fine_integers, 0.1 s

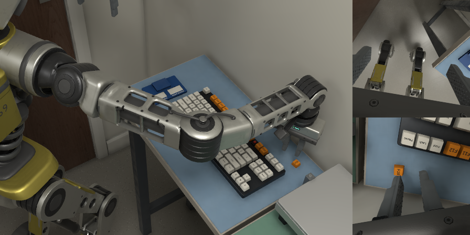R 313 -665 55, 1 1 -100, 3 100 1, 24. L 403 -4 206, 0 0 -100, 0 -100 0, 110. Base. Camera -493 -780 1025, 58 33 -75, 50 -87 0
31319,-66476,5495,409,31314,93,2429,40346,-358,20593,-31413,-1,1,11000,0,0,0

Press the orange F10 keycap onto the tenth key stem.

31240,-68393,4550,4596,30981,-5,2429,40358,-335,20585,-31412,-5,7,11000,3,0,0
